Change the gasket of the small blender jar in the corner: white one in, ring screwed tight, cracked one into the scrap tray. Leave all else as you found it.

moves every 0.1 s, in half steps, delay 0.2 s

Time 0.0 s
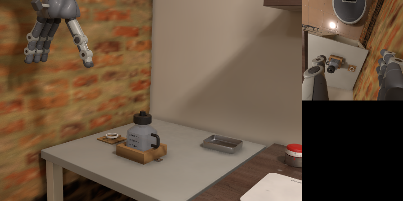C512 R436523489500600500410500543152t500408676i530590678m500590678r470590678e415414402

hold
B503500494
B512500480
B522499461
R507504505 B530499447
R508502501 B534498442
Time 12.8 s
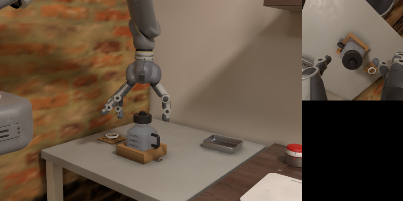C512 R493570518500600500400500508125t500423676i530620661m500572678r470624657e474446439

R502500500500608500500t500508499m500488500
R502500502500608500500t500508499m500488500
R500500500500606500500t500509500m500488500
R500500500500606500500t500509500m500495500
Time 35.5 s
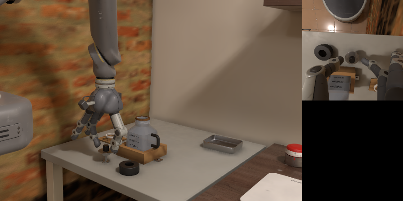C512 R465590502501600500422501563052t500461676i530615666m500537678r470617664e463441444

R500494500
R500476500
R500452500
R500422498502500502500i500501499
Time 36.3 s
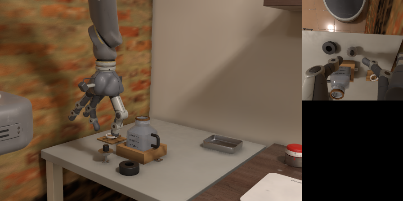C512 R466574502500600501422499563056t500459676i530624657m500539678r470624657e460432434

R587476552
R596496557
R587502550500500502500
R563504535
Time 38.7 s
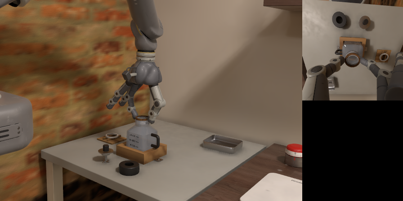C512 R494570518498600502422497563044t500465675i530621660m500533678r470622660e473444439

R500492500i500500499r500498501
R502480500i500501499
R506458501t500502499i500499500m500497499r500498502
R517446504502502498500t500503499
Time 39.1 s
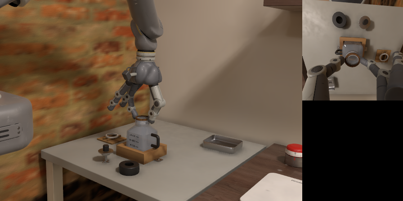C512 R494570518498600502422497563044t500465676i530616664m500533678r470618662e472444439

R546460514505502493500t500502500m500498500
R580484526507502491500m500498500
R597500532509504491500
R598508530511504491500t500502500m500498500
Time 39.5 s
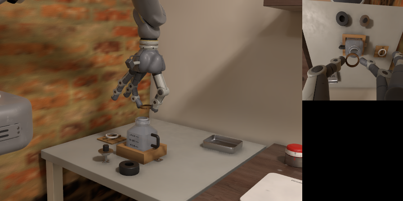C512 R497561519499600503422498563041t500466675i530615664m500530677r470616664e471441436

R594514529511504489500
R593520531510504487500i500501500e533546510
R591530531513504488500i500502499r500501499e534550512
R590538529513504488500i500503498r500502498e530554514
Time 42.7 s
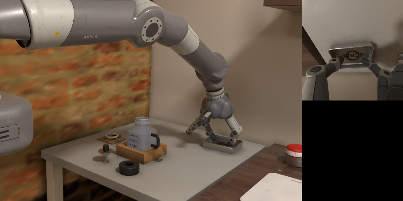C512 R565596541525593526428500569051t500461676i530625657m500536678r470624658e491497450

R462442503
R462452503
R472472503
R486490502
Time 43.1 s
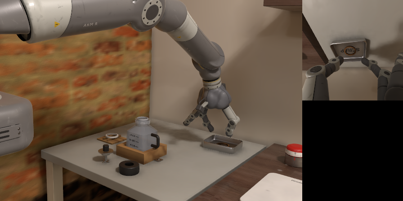C512 R561586542525593526428500569052t500461676i530625657m500537678r470624657e490486449

R496498500
hold
hold
Rt500499500m500501500
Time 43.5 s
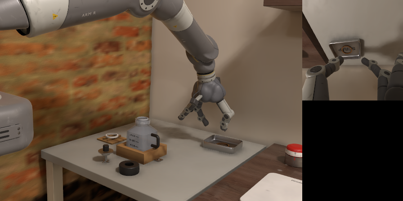C512 R557582542525593526428500569052t500461676i530625657m500537678r470624657e488480448

Rt500490503i500495505m500509503r500495505
Rt500472506i500486511m500521504r500484513
Rt500455502i500474517m500540502r500473518
Rt500458498i500476515m500540498r500471517
Rt500470495i500479511
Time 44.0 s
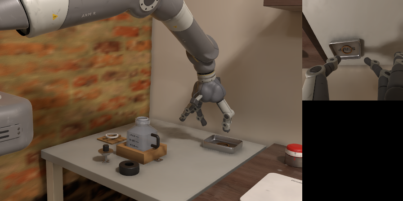C512 R557582542525593526428500569082t500445681i530616664m500551682r470616665e488481449

Rt500484495m500517496
Ri500494502
hold
R496496500t500503499i500494500m500495500r500494500
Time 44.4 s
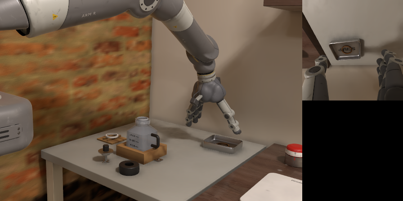C512 R557582542525593526428500569152t500410677i530592678m500588679r470592678e488481449

R488486501t500511499i500488500m500488500r500487500
R474472503t500511500i500488500m500488500
R454450506498500502500t500510499i500489499m500489499r500490499
R436432508496500502500t500507500i500489500m500489500r500489500
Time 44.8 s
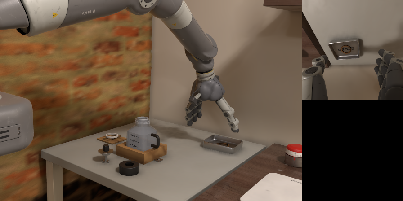C512 R555580543525593526428500569141t500416676i530581679m500581679r470581679e488479448

R421430510495498505500t500507500i500489500m500489500r500489500
R411440511493498507500t500506500i500488500m500488500r500488500
R407458512491498509500t500507500i500488500m500489500r500489500
R399474513489498509500t500508500i500488500m500488500r500489500
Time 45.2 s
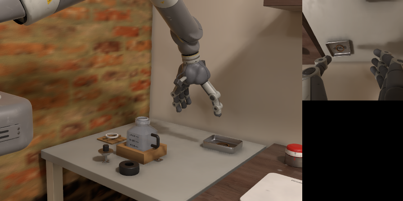C512 R540567544523594524427500569119t500425676i530568678m500567678r470568678e482466448

R395486515489496511500t500509499i500488500m500488500r500488500
R393496515487496512500t500509499i500488500m500488500r500488500
R395502513487496512500t500510500i500488500m500488500r500488500e474496519
R395502513487496512500t500510500i500488500m500488500r500488500
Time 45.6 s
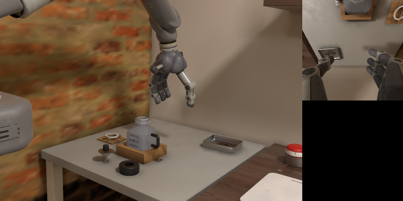C512 R521561547517597519426500567099t500432676i530555678m500555678r470556678e474457450

R395498513489496511500t500511500i500495500m500495500r500490500
R393498515490496513500t500511500i500495500m500495500r500495500
R395504515490496513500t500511500i500497500r500497500
R401516514489496511500t500512500
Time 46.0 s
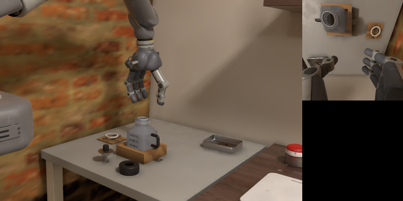C512 R498562550508599510424499565075t500443676i530542678m500542678r470542678e467456454

R411540511491498509500t500503500i500497500m500497500r500497500
R423564510495498507500t500511498i500492499m500493499r500492499
R444582507t500502500i500499500m500499500r500499500
R464586504498500502500t500512498i500496499m500495499r500496499
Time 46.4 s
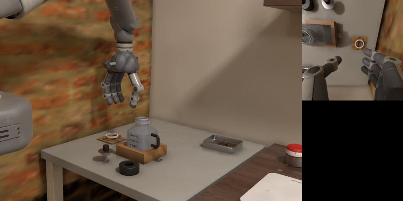C512 R475566552500600503423498564061t500455676i530539678m500539678r470539678e461459460

R480568502t500500501i500504500m500503500r500504500
R488542501r500503500
R494518499
Rt500498500
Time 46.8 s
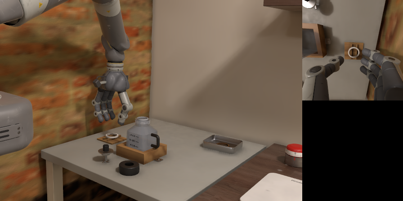C512 R466584554498600501423498563051t500461675i530537678m500536678r470537678e459467466

hold
hold
R498518502i500499500
R496536502502498500500t500501500
R498546502
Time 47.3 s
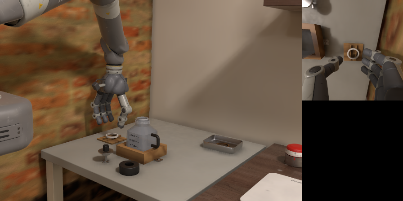C512 R465585554498600501423498563056t500459676i530539678m500538678r470539678e459468467

R500540502
R500532500500500500500
R500520500t500504500i500496500m500496500r500496500
R500510500t500505500r500495500
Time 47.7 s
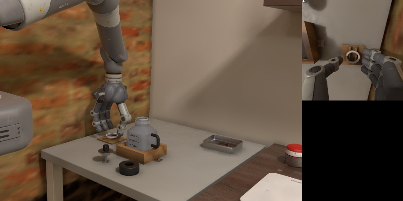C512 R465594554498600502422497563056t500459676i530538678m500538678r470539678e459474469

R500504500t500505500i500496500m500496500
R500500500t500505500i500496500m500496500r500495500
Rt500501500i500500501m500500501r500501500
Rt500502499i500499500m500499500r500499500
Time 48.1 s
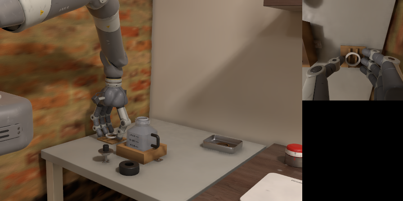C512 R465597554498600502422497562049t500462676i530535678m500535678r470535678e459476469

Rt500502500m500499500
hold
Rt500501500
Rt500501500i500499500
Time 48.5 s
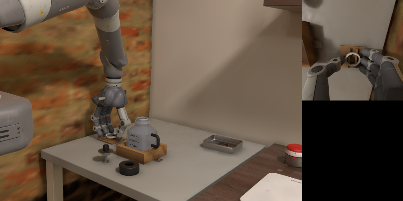C512 R465597554498600502422497562045t500465676i530534678m500534678r470533678e459476469

R500494500t500501500m500498500
R500484500
R500468500i500499500r500499500
R500454498t500502500
R500454498i500499500
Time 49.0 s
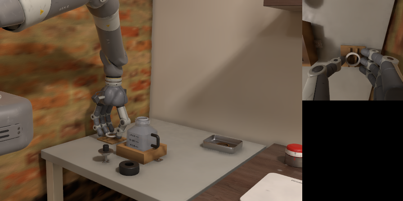C512 R465596554498600502422497562043t500466676i530532678m500533678r470533678e459474469

R500464500r500499500
R500482500i500499500m500498500
Rr500499500
Rt500501500i500499500
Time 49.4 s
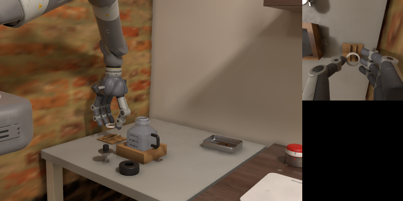C512 R465586554498600502422497562041t500468676i530531678m500532678r470532678e458469467

Rr500499500
R500496500t500502500i500499500
R500482500
R500462500t500501500
R500430498m500498500
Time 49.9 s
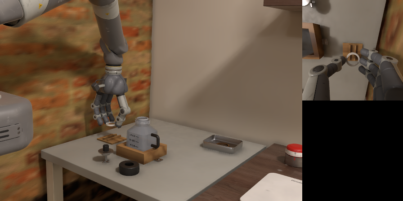C512 R465586554498600502422497562039t500468676i530530678m500531678r470531678e458468467

R503404496
R517400478e505442463
R533412458r500499500e516440452
R551442437
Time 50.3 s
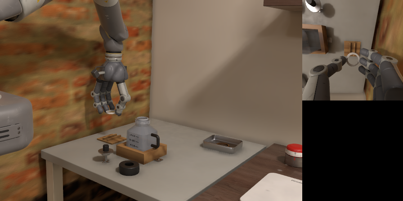C512 R465574554498600502422497562038t500469676i530530678m500531678r470531678e457460463

R563472420
R570492413
R572498412
R570500413
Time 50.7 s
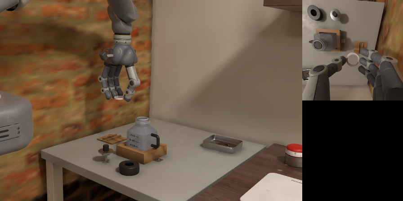C512 R475558541498600502422497562038t500469676i530530678m500530678r470530678e462447451

R563500420498502500500
R545508442
R526514469
R510512487
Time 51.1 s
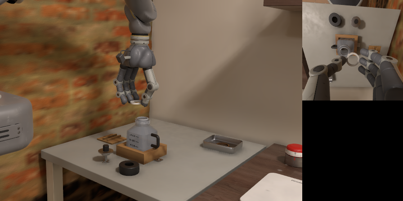C512 R490558522498600502422497563038t500469676i530530678m500530678r470530678e468440438

hold
hold
hold
R500518502
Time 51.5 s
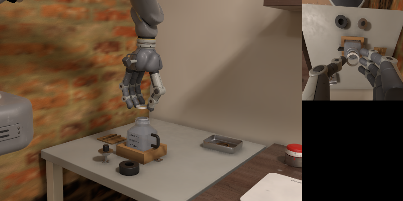C512 R494560518498600502422497563038t500469676i530530678m500530678r470530678e469440436

R500534504
R500536502
R500530500
R500522498
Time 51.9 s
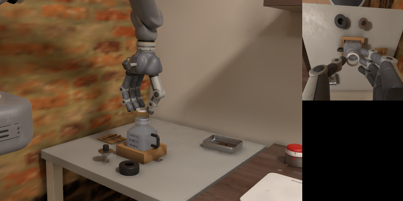C512 R494563518498600502422498563038t500469676i530530678m500530678r470530678e470442437

R500514500
Rm500499500
Rt500499500i500501500m500501500r500501500
Rt500497500i500503500m500503500r500503500
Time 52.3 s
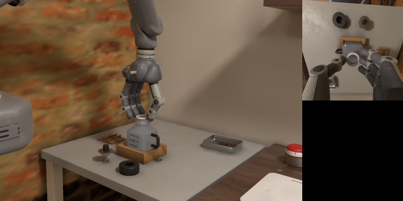C512 R494569518498600502422498563038t500469676i530530678m500530678r470530678e471444439

Rt500496500i500504500m500504500r500504500
Rt500495500i500505500m500505500r500505500
Rt500492500i500506500m500506500r500506500
Rt500494500
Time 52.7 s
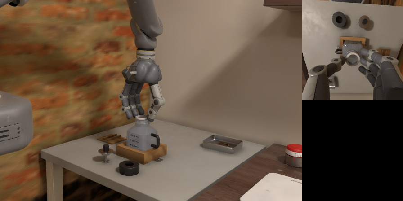C512 R494569518498600502422498563041t500467676i530532678m500532678r470531678e471444439

hold
hold
Rr500501500
hold
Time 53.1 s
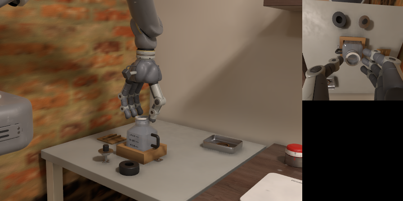C512 R494569518498600502422498563054t500461676i530538678m500538679r470537678e471444439

hold
Rt500497501i500505501m500503500r500505501
Rt500485504i500523503m500515503r500523503
Rt500466504i500550500m500532503r500550500
Rt500453500i500566488m500544500r500566488
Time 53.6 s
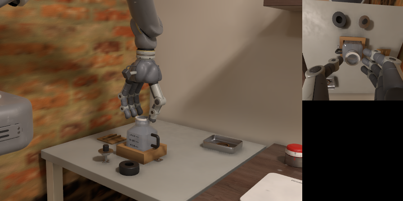C512 R494569518498600502422498563056t500460676i530539678m500539679r470539678e471444439

Rt500460496i500554483m500535497r500554483
Rt500476495i500538479m500522496r500532484
Rt500490496i500519487r500516489
Ri500511491r500512490
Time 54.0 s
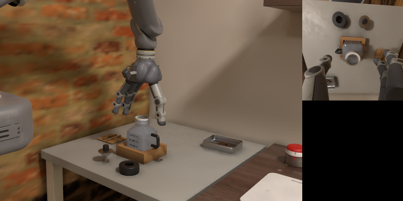C512 R494569518498600502422498563129t500423681i530596675m500576682r470596675e471444439

hold
R500492498t500506500m500492500
R500478498t500512500m500488500
R483468490
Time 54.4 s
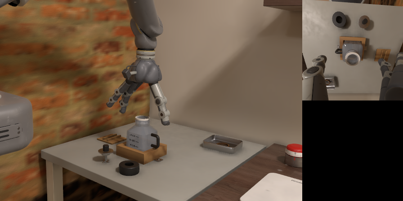C512 R494569518498600502422498563152t500409676i530623658m500590678r470622659e471444439

R454466473t500509499m500490499
R430474458498500498500t500507499m500490499
R417488452498500496500t500507500m500489500
R413506450t500507500m500488500
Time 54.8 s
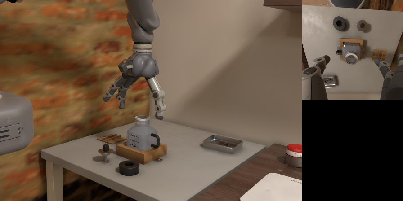C512 R491564517498600502422497563135t500420676i530624657m500578679r470624657e468438436

R417524452498500498500t500507500m500488500
R435548462t500507500m500488500
R461572477498500500500t500508500m500488500
R483574490t500508500m500488500
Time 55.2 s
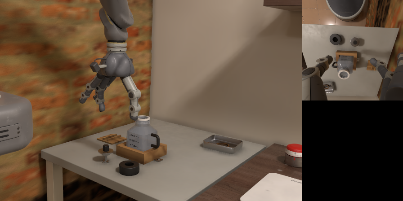C512 R473563506500600501423500563113t500428676i530624657m500564678r470624657e458429431

R496556497t500509500m500488500
R500530498t500509500m500488500
Rt500510500m500488500
R500502500t500510500m500488500
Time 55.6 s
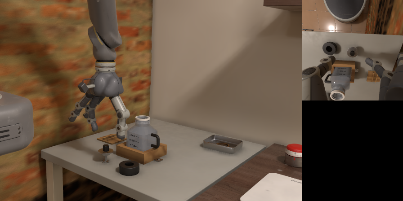C512 R466578502501600500423501563087t500437676i530624657m500548678r470624657e459434437

Rt500509500m500488500
Rt500511500m500488500
R500498500t500511500m500495500
Rt500512500m500496500
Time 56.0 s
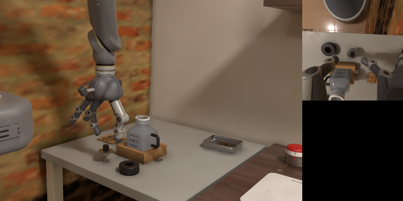C512 R466580501501600500423501563063t500447676i530624657m500534678r470624657e460435438

Rt500512500m500498500
Rt500513500
R500506500t500513500m500498500
R500520500t500503499i500500501m500495499r500500501
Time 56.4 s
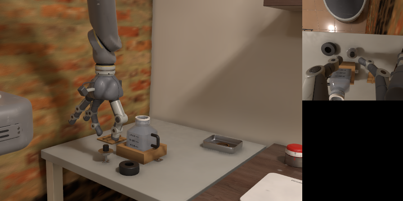C512 R466580501501600500423501563043t500460676i530624657m500527678r470624657e460435438

R502532500t500503499i500501500m500499500
R502536500498500500500t500503499m500498499
R500532500t500506499i500497502m500495499r500496503e512522517
R500526500t500505500i500500499m500496500r500500499
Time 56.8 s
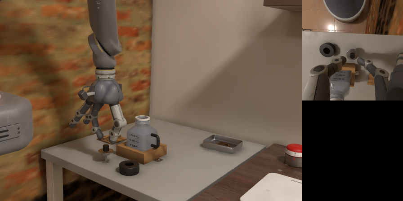C512 R466584501501600500423501563031t500469676i530625657m500523678r470625657e461437440

R500516498t500504501i500501499r500501499
R500508498t500504501m500497501
Rt500504500m500496500
Rt500506500m500496500
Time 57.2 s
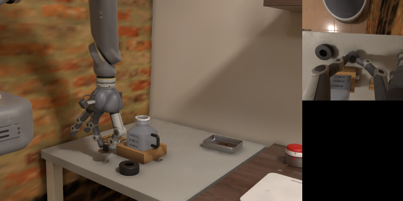C512 R466589501501600499423501563022t500474676i530624657m500520678r470623658e463441443

Rt500506500m500495500
Rt500501500m500499500
Rt500502499i500498502m500494498r500499501
Rt500505497i500493506m500490495r500493506
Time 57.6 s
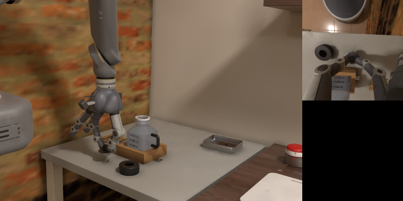C512 R466590501501600499423501563015t500479676i530625656m500517678r470625657e463441444

R500496500t500508496i500493506m500487494
R500484500t500508497i500492506m500488495r500492506
R500464500t500508497i500492506r500492506
R500436500i500492506r500492506
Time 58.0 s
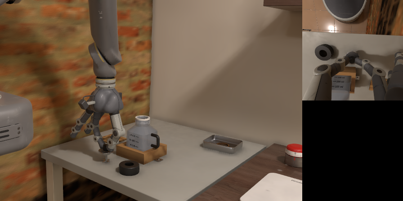C512 R466589501501600499423501563013t500479675i530619662m500516677r470619662e463441443

R500412500i500492505m500488496r500492505
R500396500500500500500i500492505r500492505
R507394505i500492505r500492505
R524400515i500492505r500492505
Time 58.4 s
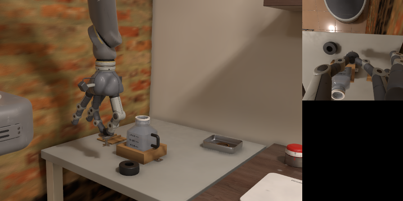C512 R466577501501600499422501563013t500479675i530611668m500516677r470611668e460433436

R548420530i500492505r500492505
R574454545
R590482555
R594498557
